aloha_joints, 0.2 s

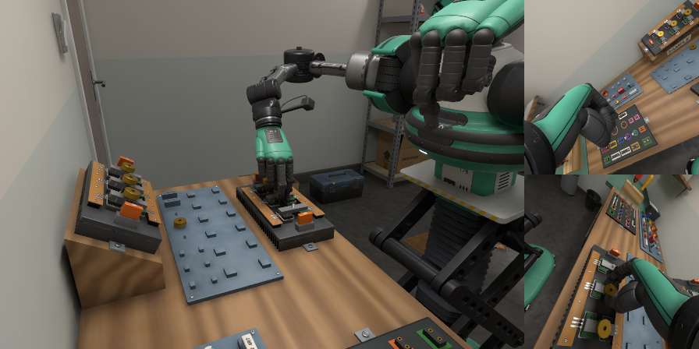R joints 105 65 -101 118 109 -53 -33, 427 -129 69, -1 -2 -100, 19 98 -2, 17, tips 11 32 124, 25 62 126, 6 66 126, -10 41 61, -22 40 55. L joints 126 73 -79 123 89 -92 50, 431 243 306, 0 0 -100, -100 1 0, 0, tips 21 -44 81, 17 -48 125, 6 -43 74, -10 -40 66, -22 -38 60. Torso joints 223. Base. Camera 736 500 387, -36 -85 -38, -92 39 0
[2.205, 1.274, -1.385, 2.154, 1.553, -1.614, 0.864, 0.00, 0.021, -0.044, 0.081, 0.017, -0.048, 0.125, 0.006, -0.043, 0.074, -0.010, -0.040, 0.066, -0.022, -0.038, 0.060, 1.831, 1.130, -1.767, 2.057, 1.902, -0.919, -0.580, 0.17, 0.011, 0.032, 0.124, 0.025, 0.062, 0.126, 0.006, 0.066, 0.126, -0.010, 0.041, 0.061, -0.022, 0.040, 0.055, 0.223, 0.000, 0.000, 0.000]

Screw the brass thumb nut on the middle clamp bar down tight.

[2.201, 1.270, -1.390, 2.153, 1.548, -1.611, 0.866, 0.00, 0.021, -0.044, 0.080, 0.017, -0.048, 0.125, 0.006, -0.043, 0.074, -0.010, -0.040, 0.066, -0.022, -0.038, 0.060, 1.879, 1.193, -1.829, 2.194, 1.583, -0.819, -0.044, 0.01, 0.020, 0.051, 0.118, 0.022, 0.051, 0.122, 0.005, 0.051, 0.121, -0.010, 0.041, 0.059, -0.022, 0.040, 0.055, 0.224, 0.000, 0.000, 0.000]
